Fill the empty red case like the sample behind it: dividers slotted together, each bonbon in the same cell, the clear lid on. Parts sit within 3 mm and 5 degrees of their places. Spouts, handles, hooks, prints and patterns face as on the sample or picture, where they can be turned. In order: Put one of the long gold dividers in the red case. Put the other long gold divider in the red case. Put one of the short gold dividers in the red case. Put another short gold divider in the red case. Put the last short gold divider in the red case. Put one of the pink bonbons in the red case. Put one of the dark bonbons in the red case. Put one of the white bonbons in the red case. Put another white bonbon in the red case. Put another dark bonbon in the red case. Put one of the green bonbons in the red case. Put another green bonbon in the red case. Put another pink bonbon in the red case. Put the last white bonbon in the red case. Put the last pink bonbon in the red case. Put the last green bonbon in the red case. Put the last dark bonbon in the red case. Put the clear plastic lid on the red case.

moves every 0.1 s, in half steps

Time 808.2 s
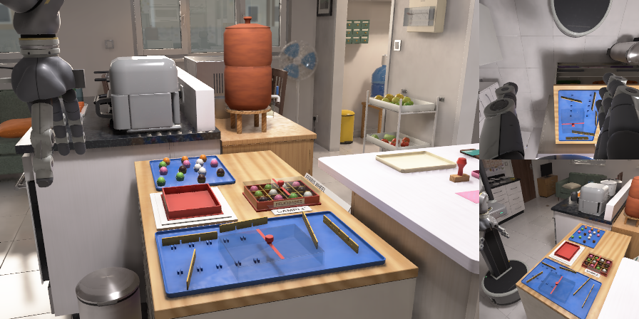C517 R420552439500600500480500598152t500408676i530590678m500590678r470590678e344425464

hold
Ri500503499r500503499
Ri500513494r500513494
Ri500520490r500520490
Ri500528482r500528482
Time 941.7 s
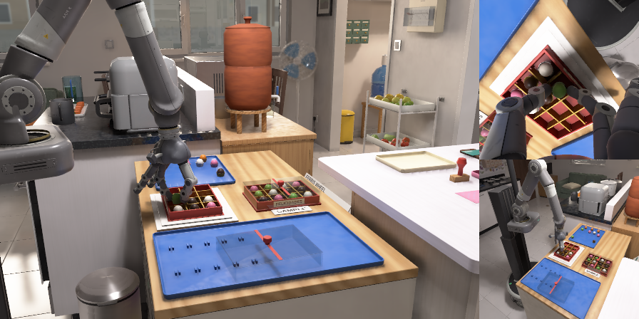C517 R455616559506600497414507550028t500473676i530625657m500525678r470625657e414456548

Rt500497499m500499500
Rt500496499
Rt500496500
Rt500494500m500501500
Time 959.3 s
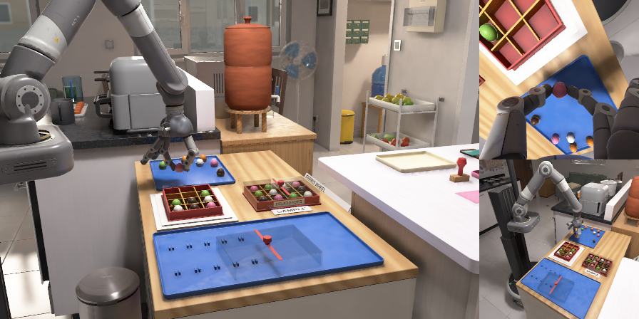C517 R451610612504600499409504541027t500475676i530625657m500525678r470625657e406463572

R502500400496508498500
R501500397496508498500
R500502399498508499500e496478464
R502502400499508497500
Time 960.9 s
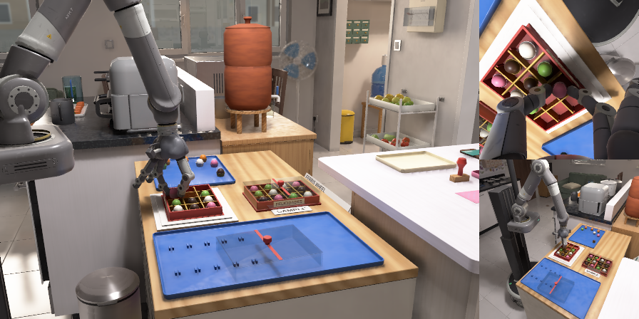C517 R452616571506600496414507550027t500475676i530625657m500525678r470625657e410457556

hold
R500498500
hold
hold
Rt500496499m500499500
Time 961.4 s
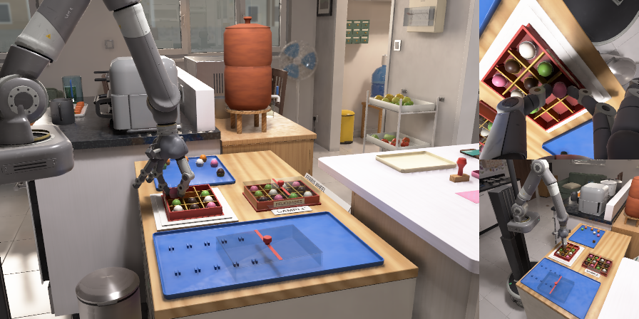C517 R452616571506600497414507550027t500475676i530625657m500525678r470625657e410457556

Rt500497499m500499500
Rm500499500
Rt500497499m500500499
Rt500496500m500500499
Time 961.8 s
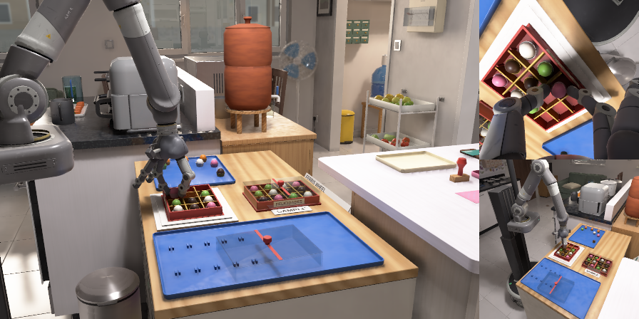C517 R452616571506600497414507550031t500471675i530625657m500525677r470625657e410457556

Rt500495500
Rt500494501m500500501
Rt500496501m500500501
hold
hold
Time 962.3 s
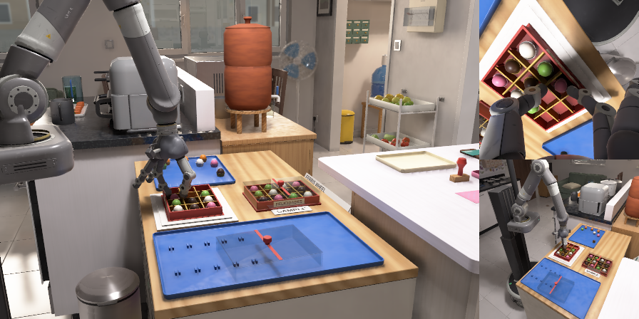C517 R452616571506600497414507550036t500465676i530625657m500525678r470625657e410457556

R503488524500498500500t500503500m500505501
R505476552500496500500
R507478578499488502500m500504500
R510488595499480502500
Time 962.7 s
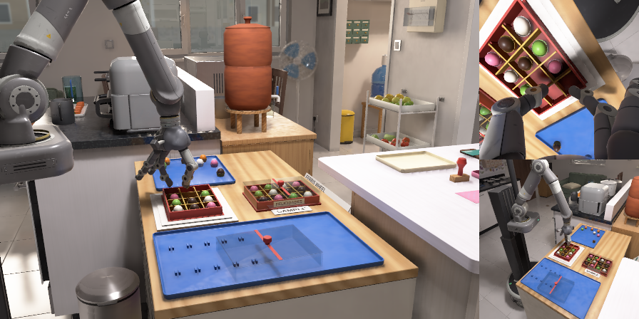C517 R453612584506600497411507544038t500468676i530625657m500529678r470625657e408457559

R512494600501476503500
R512496600502476501500e503522538
R510498599502476501500e504524540
R511498602501476503500e510526537
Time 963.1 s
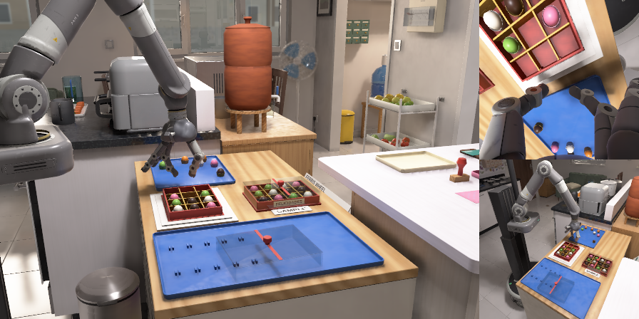C517 R455611606505600498404505527038t500468676i530625657m500529678r470625657e409462567

R512498600501476503500e513530536
R513500599502476501500
R510500599502478501500
R512500600502478501500
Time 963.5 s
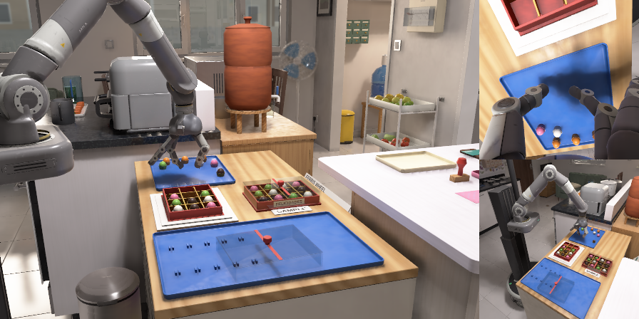C517 R458611628504600499401504510038t500468676i530625657m500529678r470625657e412469576

R512502600501476503500
R512502600501476503500
R512502600502476501500
R512504600502476501500
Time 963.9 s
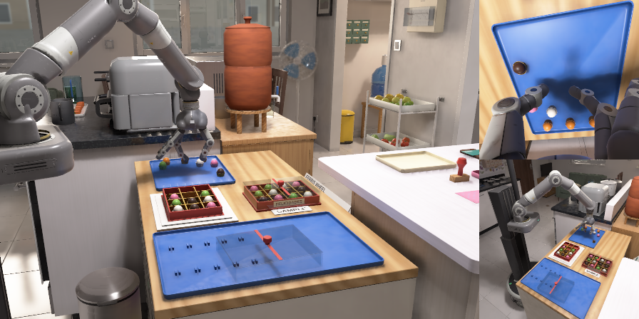C517 R460612651502600499400502491038t500468676i530625657m500529678r470625657e416480585

R510506599502476501500
R511510598502478501500e507570548
R510516586502484501500e503574547
R506520571502488501500
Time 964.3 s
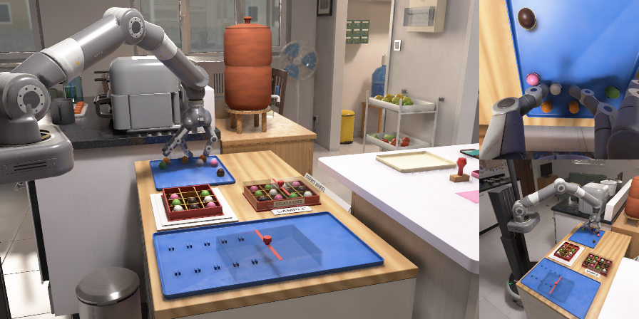C517 R462614669500600499403500477038t500468676i530625657m500529678r470625657e418496595

R507514539
hold
hold
hold
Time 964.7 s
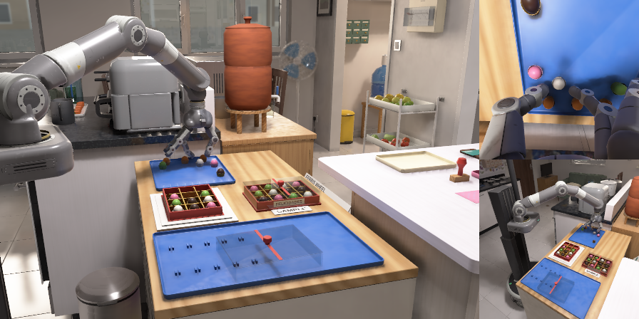C517 R463616674500600500403500475038t500468676i530625657m500529678r470625657e418502598

R500520500
R502540501
R502540501
R500528500
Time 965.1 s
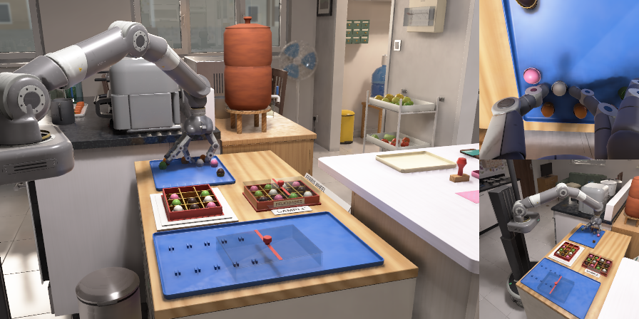C517 R463623674500600500403500475038t500468676i530625657m500529678r470625657e419506599

R498514499
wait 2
R500500500
Rt500504501m500498501
Rt500506500m500494499
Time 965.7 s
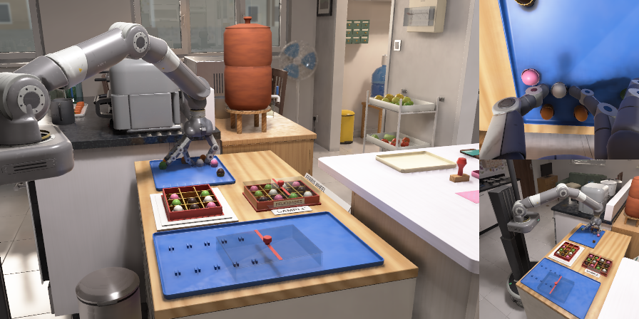C517 R463624674500600500403500475036t500469676i530625657m500529678r470625657e419507599

Rt500506499
Rt500507499m500494499
Rt500507499m500494499
hold
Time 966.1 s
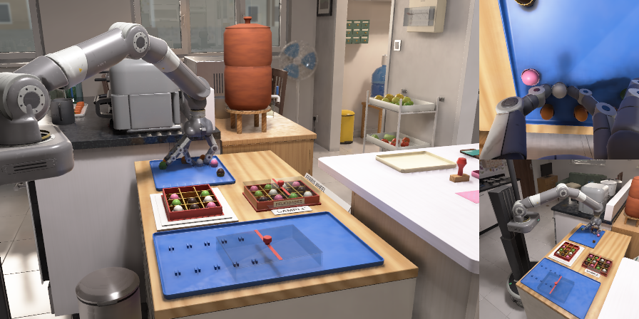C517 R463624674500600500403500475028t500474676i530625657m500526678r470625657e419507599

Rm500494498
hold
hold
hold
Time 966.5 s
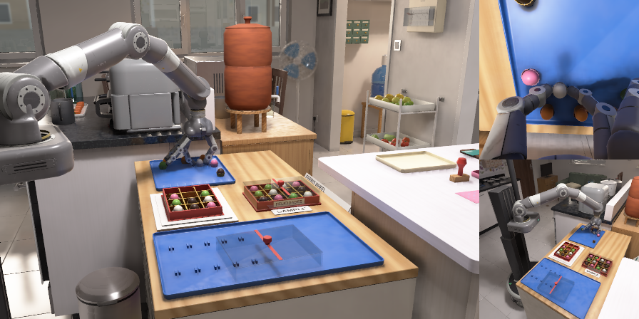C517 R463624674500600500403500475027t500475676i530625657m500525678r470625657e419507599

R501474489
R499450475500504500500
R500444446501512498500
R502456418501520498500
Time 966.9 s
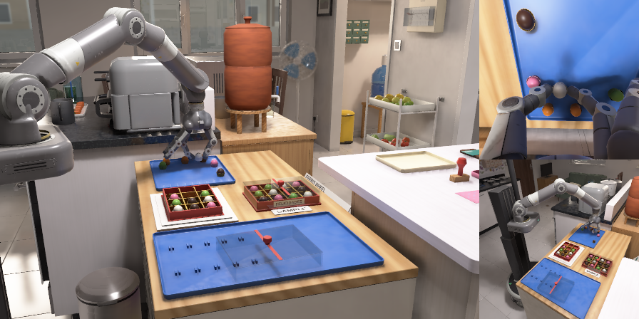C517 R463616668501600500402501479027t500475676i530625657m500525678r470625657e418496595

R502468404501524498500
R500478399498524499500
R501486397498524499500e486438457
R500492399498524499500
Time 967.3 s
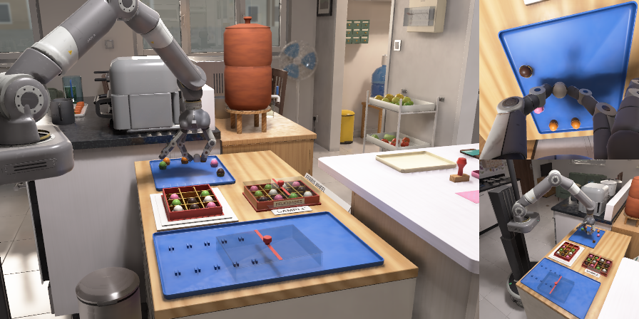C517 R463611646503600501400503497027t500475676i530625657m500525678r470625657e416479584

R500494399498524499500
R501496397498524499500
R501498397498524499500
R501500397498524499500
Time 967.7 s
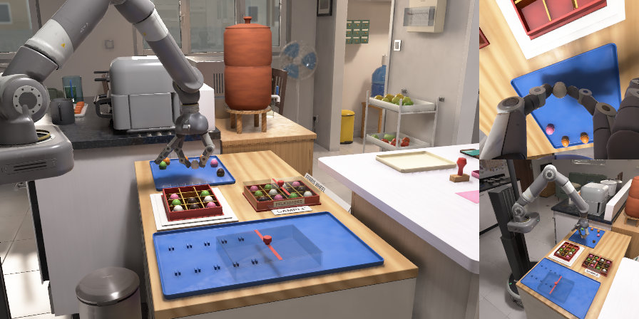C517 R463610624504600500401504516027t500475676i530625657m500525678r470625657e414469574

R500500399498524499500
R500500399498524499500
R501500397499524497500e489474469
R500500399499524497500
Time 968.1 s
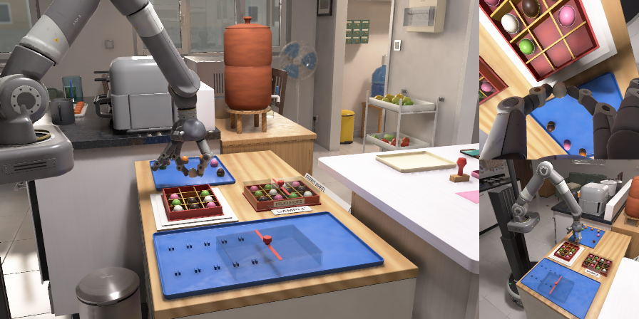C517 R463610598506600499407506536027t500475676i530625657m500525678r470625657e412462565

R500502399498524499500
R502504400498522499500
R502506409498518499500
R500506426498512499500
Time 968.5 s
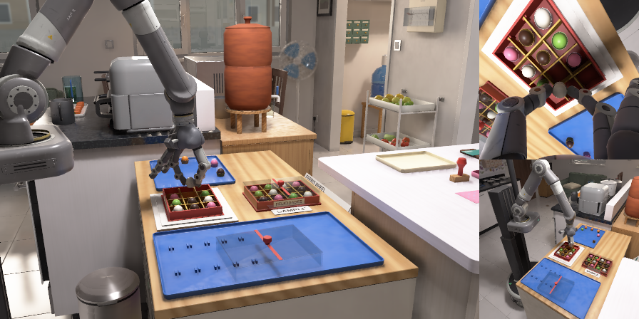C517 R464611578507600497414507550027t500475676i530625657m500525678r470625657e412458557

R500504457
hold
R500500500
R499500502497500501500
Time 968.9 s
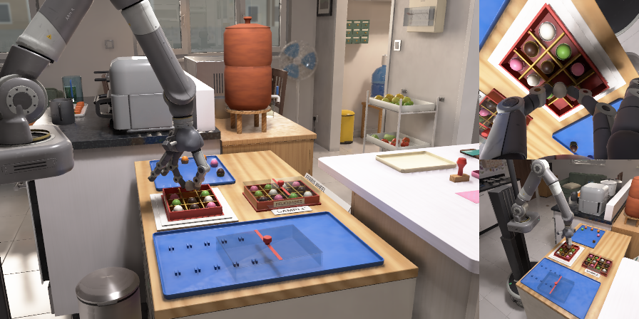C517 R463611574507600497414507551027t500475676i530625657m500525678r470625657e412458555

hold
hold
R501512498
R500524500
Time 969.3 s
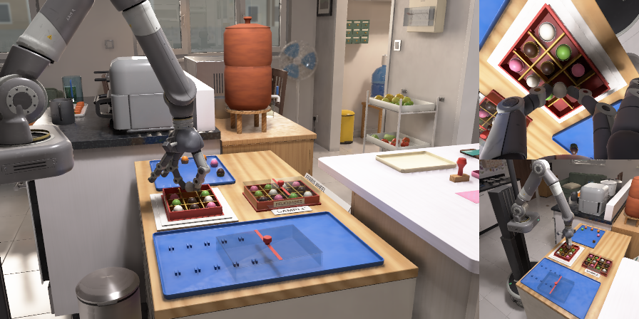C517 R463613574506600496414508551027t500475676i530625657m500525678r470625657e413459556

R502526501
R502518501
R498510499
hold
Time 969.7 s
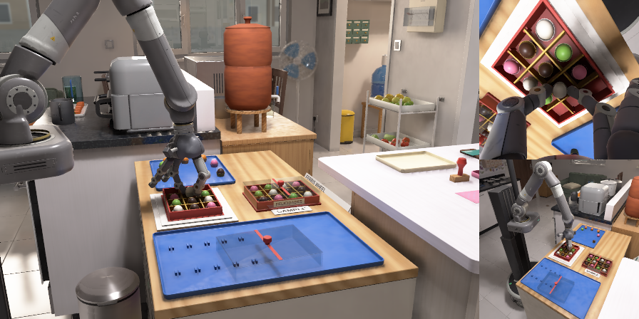C517 R464617574506600496414508551027t500475676i530625657m500525678r470625657e416461558

R500500500
hold
Rt500496500m500499500
Rt500497499m500499500
Rm500499500
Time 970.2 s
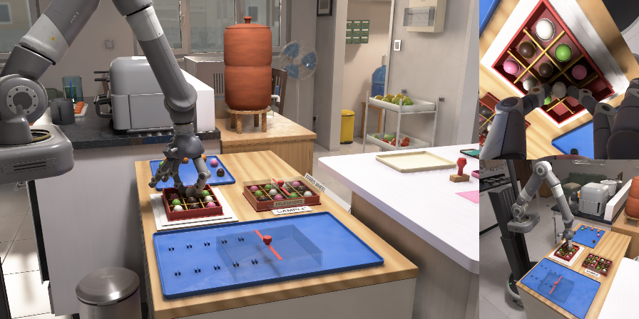C517 R464617574506600496414508551030t500472676i530625657m500525678r470625657e416461558

Rt500497499
Rt500496499
Rt500496500
Rt500494500m500501500
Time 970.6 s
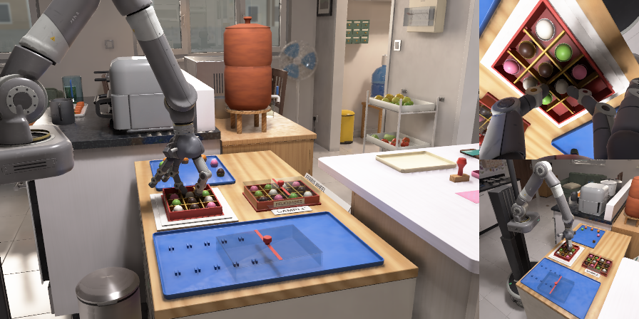C517 R464617574506600496414508551033t500469675i530625657m500525678r470625657e416461558

Rm500501500
Rt500497501
hold
hold
R502474519500506500500t500503500m500504500
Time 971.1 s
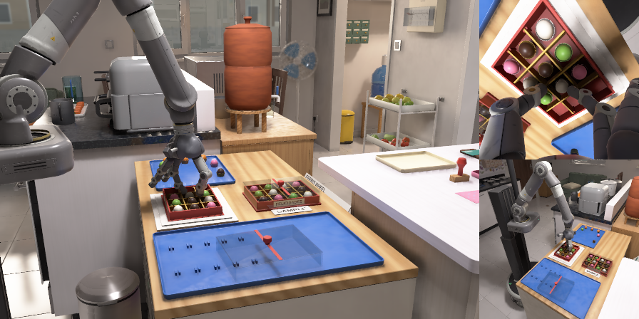C517 R464617574506600496414508551038t500465676i530625657m500526678r470625657e416461558

R506448541500512500500
R508452563502524501500
R511470575502534501500
R513482581501538503500e484516548
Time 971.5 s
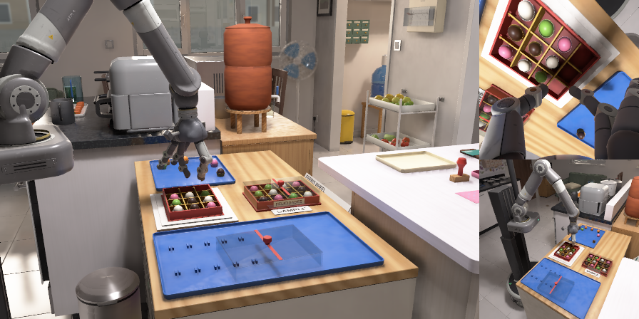C517 R466607589505600496427507568039t500467676i530625657m500529678r470625657e410459561

R513486585501538503500
R511490584502538501500
R513494585502538501500
R513496585502536501500
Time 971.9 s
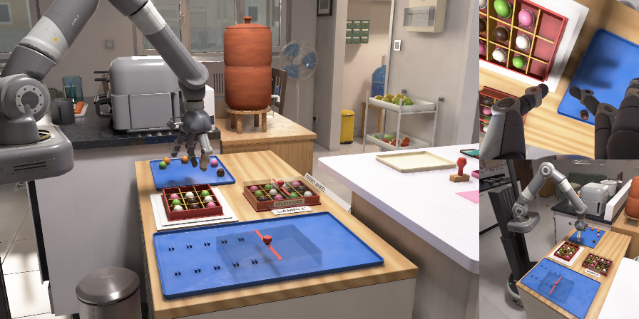C517 R468605608502600495449505586039t500467676i530625657m500530678r470625657e408464572

R513498585502536501500
R511498584503538499500
R514500583503538499500
R514500583503536499500
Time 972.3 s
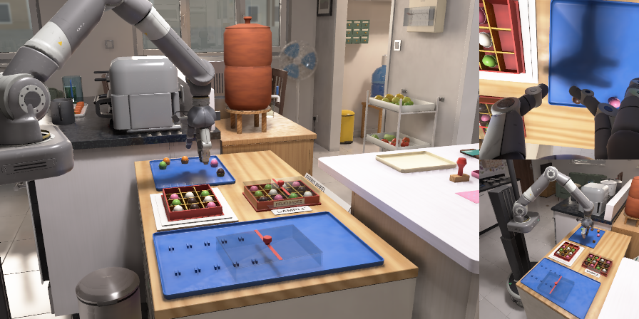C517 R471605626501600496476504597039t500467676i530625657m500530678r470625657e408472582

R513500585503536499500
R513500585503538499500
R511500584503538499500
R512502582503536499500
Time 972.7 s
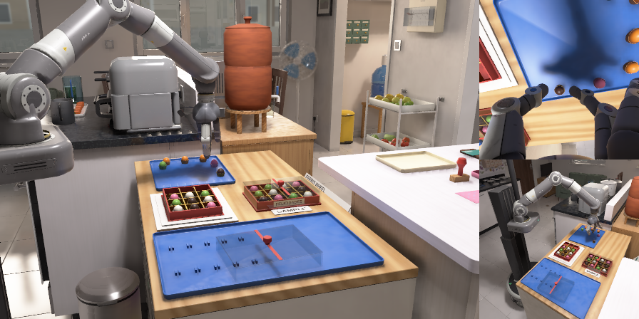C517 R473605643500600497502503600039t500467676i530625657m500530678r470625657e408483592

R514502583504536500500e500558543
R513502585504536500500
R513504585503536499500
R512508582503530499500
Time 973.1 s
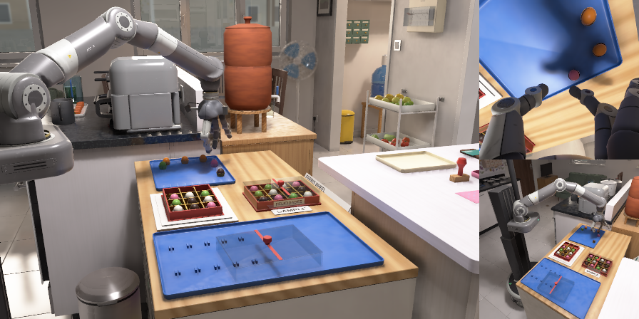C517 R476606664499600498533502595039t500467676i530625657m500530678r470625657e409498601

R510510573503520499500
R507506544503510499500
hold
hold
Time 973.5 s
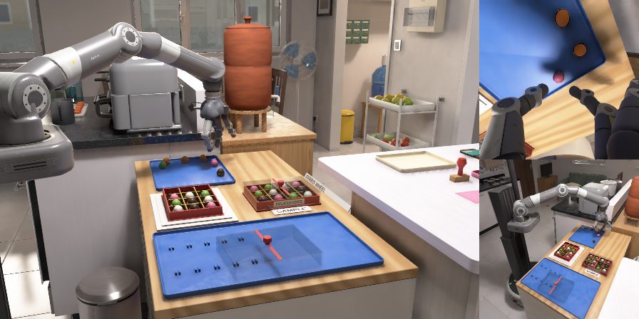C517 R477607672500600499539501592039t500467676i530625657m500530678r470625657e412509605

hold
R500526500
R500552500
R501566498
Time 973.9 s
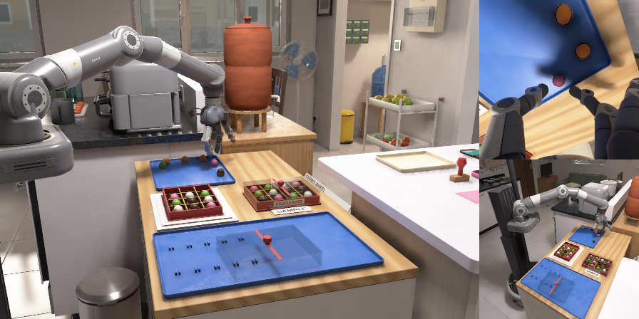C517 R477614672499600499539501592039t500467676i530625657m500530678r470625657e412511605

R501562498
R502550496
R501534498
R500516500
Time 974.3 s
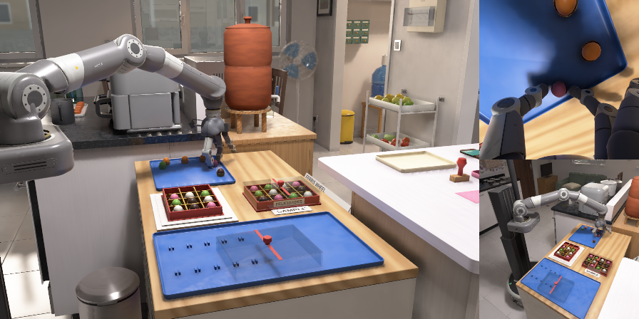C517 R477624671499600499539501592039t500467676i530625657m500530678r470625657e414517606

R499504502
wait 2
Rt500504501m500498501
Rt500506500m500494499
Rt500506500
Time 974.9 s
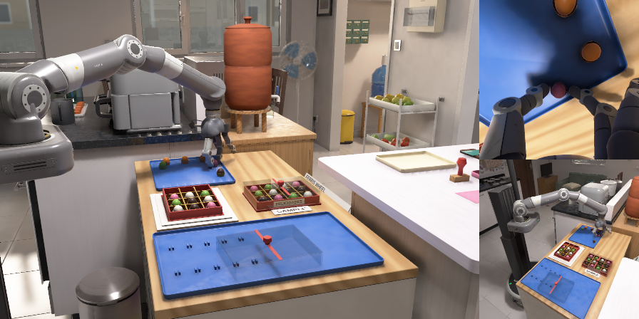C517 R477624672500600499539501592035t500470677i530625657m500528678r470625657e414517606

Rt500507499m500494499
Rt500507499m500495499
Rt500507498m500494498
hold
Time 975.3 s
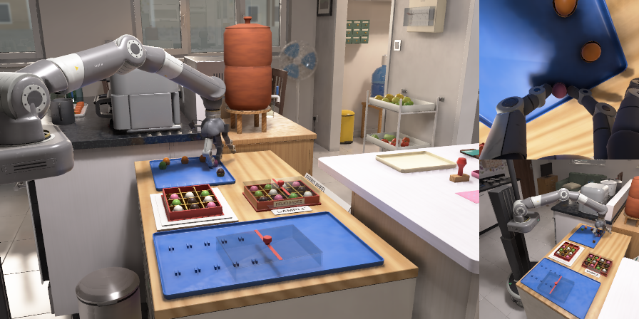C517 R477624672500600499539501592027t500475676i530625657m500525678r470625657e414517606

Rt500505499
hold
hold
R499472488
